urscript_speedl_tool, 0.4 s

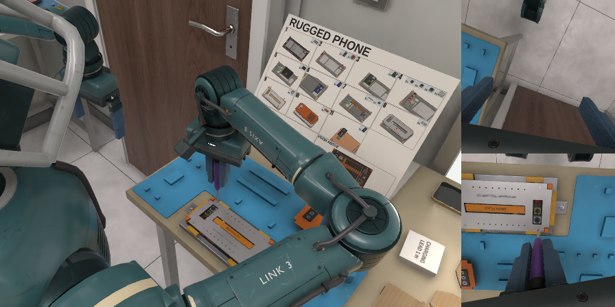R -8 552 525, 0 100 0, -89 0 45, 14. L -263 513 644, -1 100 1, -84 -1 54, 110. Base. Camera 1495, 2 68 73, 100 -3 0

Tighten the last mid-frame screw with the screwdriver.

speedl(in_tool([0.000, 0.000, 0.002, -0.01, 0.00, 2.05]), a=5) # right
rq_move(255) # right
speedl(in_tool([0.000, 0.000, 0.000, 0.00, 0.00, 0.00]), a=5) # left
rq_move(0) # left
set_base([0.000, 0.000, 0.000])
